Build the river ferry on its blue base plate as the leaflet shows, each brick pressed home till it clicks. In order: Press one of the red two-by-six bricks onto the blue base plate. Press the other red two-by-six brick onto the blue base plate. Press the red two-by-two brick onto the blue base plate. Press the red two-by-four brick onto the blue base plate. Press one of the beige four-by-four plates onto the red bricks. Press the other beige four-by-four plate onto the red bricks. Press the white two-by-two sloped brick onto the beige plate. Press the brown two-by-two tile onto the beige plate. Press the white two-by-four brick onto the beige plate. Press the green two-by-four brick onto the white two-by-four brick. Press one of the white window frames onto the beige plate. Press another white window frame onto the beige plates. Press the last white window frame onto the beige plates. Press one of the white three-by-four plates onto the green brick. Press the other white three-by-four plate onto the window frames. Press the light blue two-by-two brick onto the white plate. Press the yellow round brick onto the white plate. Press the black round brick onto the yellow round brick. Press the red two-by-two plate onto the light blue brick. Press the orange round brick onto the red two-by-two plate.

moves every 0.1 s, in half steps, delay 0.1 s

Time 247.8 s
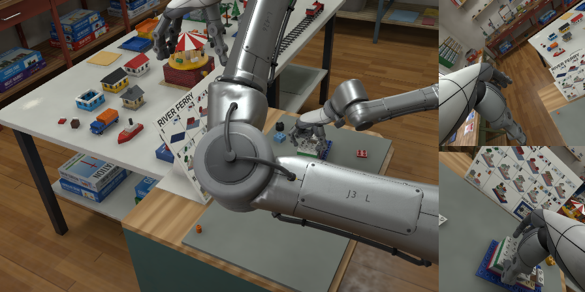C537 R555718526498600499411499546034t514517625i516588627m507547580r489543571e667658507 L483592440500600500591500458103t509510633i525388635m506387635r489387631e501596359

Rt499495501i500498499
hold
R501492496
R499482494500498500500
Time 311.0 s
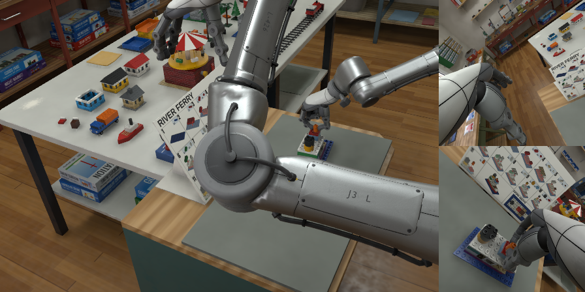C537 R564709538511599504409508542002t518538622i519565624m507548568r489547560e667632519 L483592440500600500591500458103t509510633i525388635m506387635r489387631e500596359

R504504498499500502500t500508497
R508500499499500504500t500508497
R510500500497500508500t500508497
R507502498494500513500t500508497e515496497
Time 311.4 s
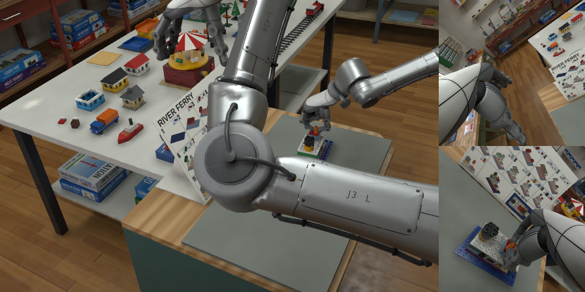C537 R564710538510599502409508541002t518538622i519565624m507548568r489547560e668633519 L483592440500600500591500458103t509510633i525388635m506387635r489387631e500596359

R504504498496500515500t500507498
R504510498497500510500t499507498
R504512498t499507498
R505508497499500502500t499507497
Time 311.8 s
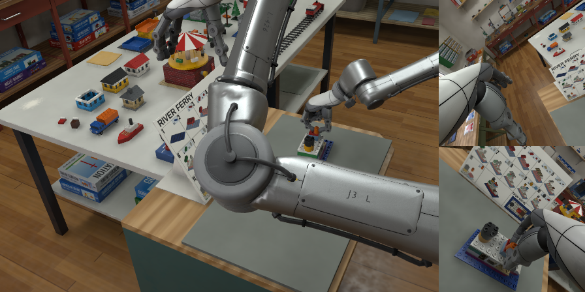C537 R565711538502600499409502541002t518538622i519565623m507548568r489547560e671632518 L483592440500600500591500458103t509510633i525388635m506387635r489387631e500596359

Rt499508497
Rt499508498
Rt499508498
R502504497t500504499i501496499
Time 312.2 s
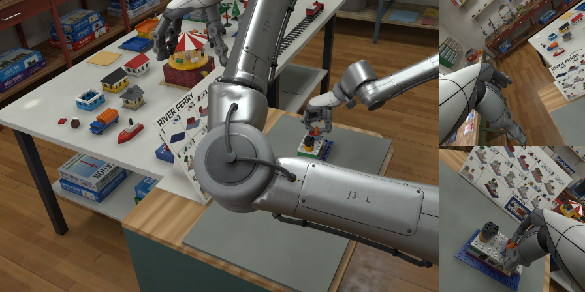C537 R565711538500600499409501541002t518538622i519565623m507548568r489547560e672633517 L483592440500600500591500458103t509510633i525388635m506387635r489387631e501596359

R502502497500500500500t500500499i500499500
R502500497t500499500i500501500
R502498497
R501496496t500499500i500501500
Rt500499500i500501500
Rt499496500i499504500
hold
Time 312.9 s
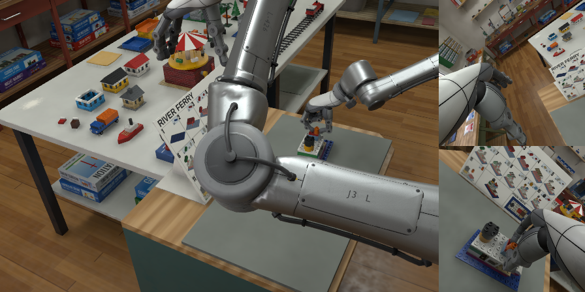C537 R565711538500600499409501541005t517536622i519567623m507548568r489547560e672633518 L483592440500600500591500458103t509510633i525388635m506387635r489387631e500596359

R501498498t500498500
R501492498t500498500i500502500m500500501r500499501
R501484498t499494500i499506500m500499506r500498505
R501470498t499490500i499509500r500499506
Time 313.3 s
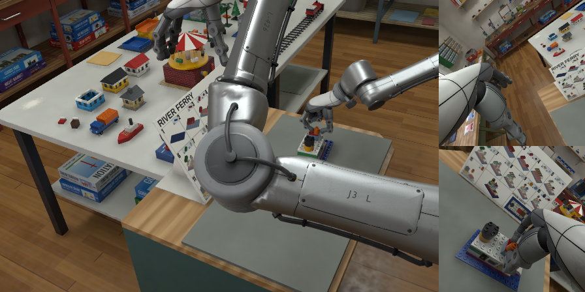C537 R565711538501600499409501541010t517533622i518570623m507548568r489547560e672632518 L483592440500600500591500458103t509510633i525388635m506387635r489387631e500596359

R502460497t498488500i499511500m500500506r500499506
R509450505t498488503i499511503m500500506r500499506
R521442522t498489505i500509506m500500506
R538440542t498491505i499506506r500499503
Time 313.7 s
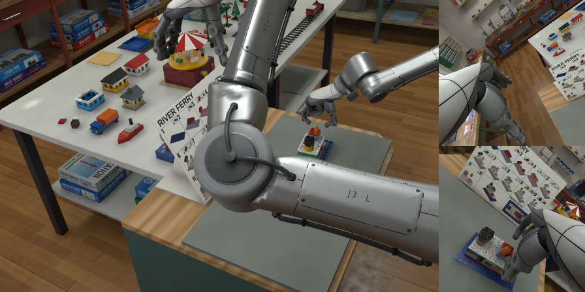C537 R565704539500600499409501541028t515520622i517582624m507548575r489545568e673626519 L483592440500600500591500458103t509510633i525388635m506387635r489387631e500596359

R555446563502500501500t499495503i500503503
R566456578t500499502m500500501
R573466583t500500501
R568474579
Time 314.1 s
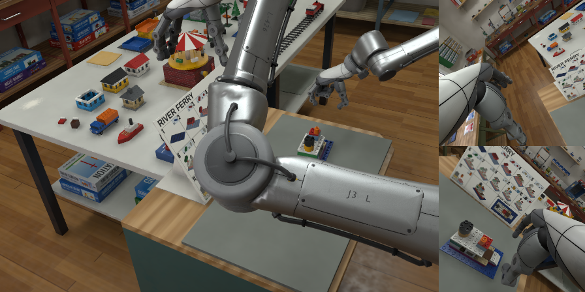C537 R575693551500600499409500541039t513512628i516589629m507547580r489544571e678608519 L483592440500600500591500458103t509510633i525388635m506387635r489387631e500596359

R555480566
R543486549503500500500
R531490535
R524494521
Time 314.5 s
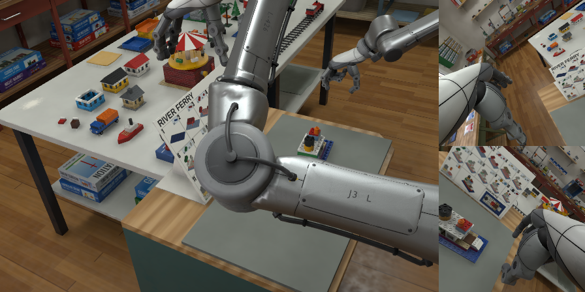C537 R587689566499600500409499541039t513513628i516589629m507547580r489544571e678596518 L483592440500600500591500458103t509510633i525388635m506387635r489387631e500596359

R517494514
R511494506
R504496501
hold
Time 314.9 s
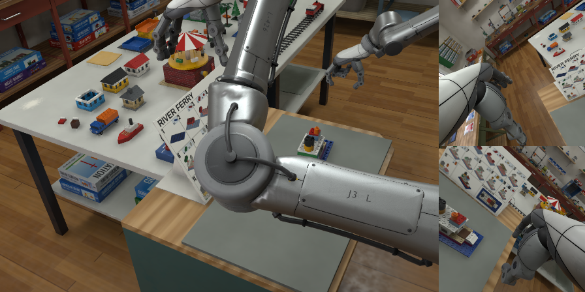C537 R590689570500600500409499541039t513513628i516589629m507547580r489544571e678594518 L483592440500600500591500458103t509510633i525388635m506387635r489387631e500596359

hold
hold
hold
hold
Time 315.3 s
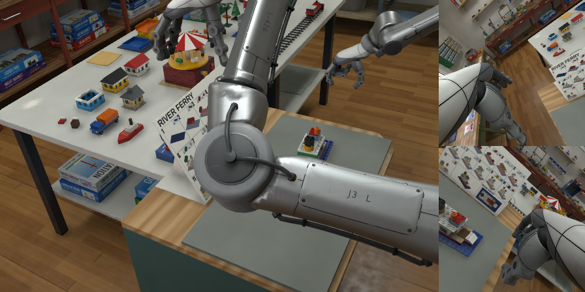C537 R590689570500600500409500541039t513513628i516589629m507547580r489544571e678594518 L483592440500600500591500458103t509510633i525388635m506387635r489387631e500596359

hold
hold
hold
hold
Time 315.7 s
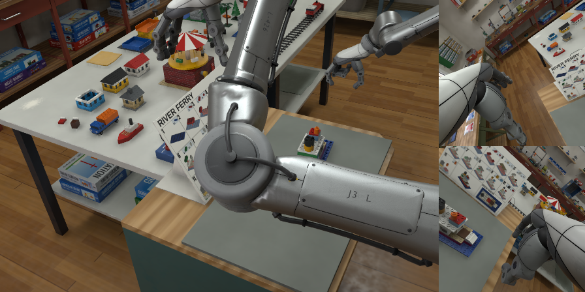C537 R590689570500600500409500541039t513513628i516589629m507547580r489544571e678594518 L483592440500600500591500458103t509510633i525388635m506387635r489387631e500596359

done
